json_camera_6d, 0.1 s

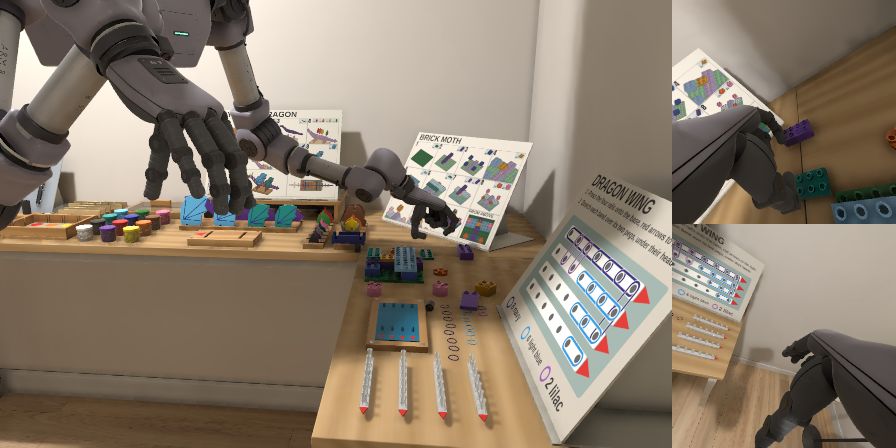R -143 -31 559, 1 97 24, 88 11 -46, 96, tips 15 -12 123, 26 105 124, 5 106 125, -16 106 122, -40 102 103. L 243 33 1359, 15 95 27, -97 20 -14, 24, tips 16 -20 108, 23 -74 110, 5 -44 74, -11 -40 66, -27 -38 59. Base. Camera 414, -1 -97 -25
{"right": {"position": [-0.143, -0.031, 0.559], "rotation": [0.475, -0.218, 0.852, 0.880, 0.107, -0.463], "gripper": 0.096, "thumb": [0.015, -0.012, 0.123], "index": [0.026, 0.105, 0.124], "middle": [0.005, 0.106, 0.125], "ring": [-0.016, 0.106, 0.122], "little": [-0.040, 0.102, 0.103]}, "left": {"position": [0.243, 0.033, 1.359], "rotation": [0.190, 0.241, -0.952, -0.970, 0.197, -0.144], "gripper": 0.024, "thumb": [0.016, -0.020, 0.108], "index": [0.023, -0.074, 0.110], "middle": [0.005, -0.044, 0.074], "ring": [-0.011, -0.040, 0.066], "little": [-0.027, -0.038, 0.059]}, "base": [0.000, 0.000, 0.000]}

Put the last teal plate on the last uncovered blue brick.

{"right": {"position": [-0.143, -0.031, 0.559], "rotation": [0.475, -0.218, 0.852, 0.880, 0.107, -0.463], "gripper": 0.096, "thumb": [0.015, -0.012, 0.123], "index": [0.026, 0.105, 0.124], "middle": [0.005, 0.106, 0.125], "ring": [-0.016, 0.106, 0.122], "little": [-0.040, 0.102, 0.103]}, "left": {"position": [0.229, 0.032, 1.357], "rotation": [0.137, 0.248, -0.959, -0.988, 0.098, -0.116], "gripper": 0.025, "thumb": [0.015, -0.020, 0.108], "index": [0.023, -0.074, 0.110], "middle": [0.005, -0.044, 0.074], "ring": [-0.012, -0.040, 0.066], "little": [-0.027, -0.038, 0.059]}, "base": [0.000, 0.000, 0.000]}
